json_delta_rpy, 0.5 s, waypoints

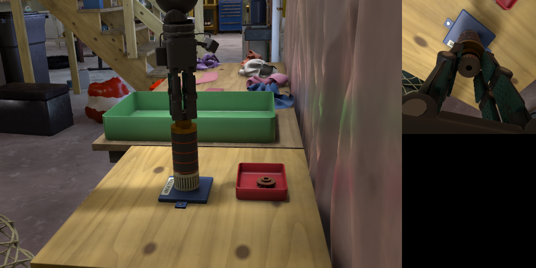R 735 -196 193, 0 0 -100, 18 -98 0, 27. Base. Camera 773 -1020 418, 0 95 -33, 100 -1 -4

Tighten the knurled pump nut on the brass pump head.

{"arm": {"position": {"x": 0.1, "y": 0.1, "z": 0.7}, "rotation": {"roll": 0.1, "pitch": 0.1, "yaw": 57.7}, "grip": 0.38}}
